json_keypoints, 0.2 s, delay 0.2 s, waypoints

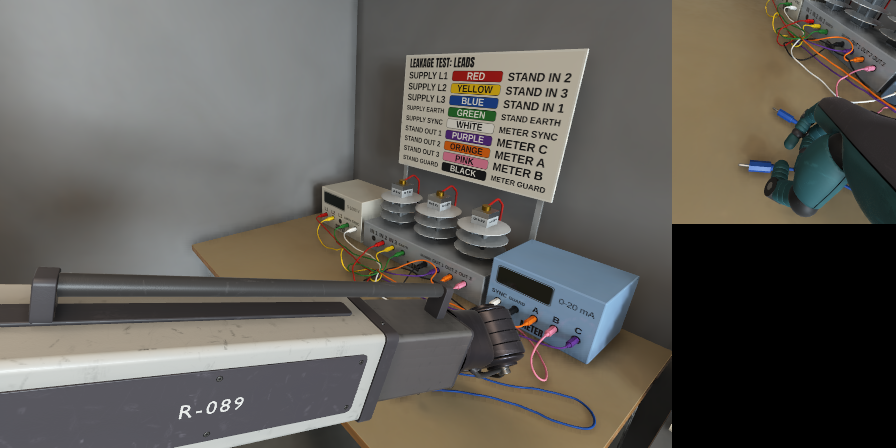R 609 -60 40, -25 28 -93, 84 53 -6, 3, tips 18 32 104, 18 64 104, 7 36 86, -9 31 79, -18 32 70. Base. Camera 128 -298 557, 69 61 -38, 66 -75 1
{"arm": {"points": [638.9, -93.7, 151.0, 599.6, -65.9, 40.5, 618.6, -53.8, 39.0], "thumb": [17.8, 32.1, 103.6], "index": [18.1, 63.9, 104.4], "middle": [6.7, 35.6, 86.0], "ring": [-8.6, 31.5, 78.7], "little": [-18.0, 32.0, 70.3]}, "base": [0.0, 0.0, 0.000]}

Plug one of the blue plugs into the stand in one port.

{"arm": {"points": [627.2, -80.3, 119.2, 587.2, -53.5, 8.7, 606.7, -40.6, 7.2], "thumb": [17.8, 32.2, 103.6], "index": [17.4, 64.5, 104.9], "middle": [6.7, 35.7, 86.2], "ring": [-9.0, 31.2, 77.5], "little": [-17.7, 32.2, 70.8]}, "base": [-0.2, -0.5, 0.000]}
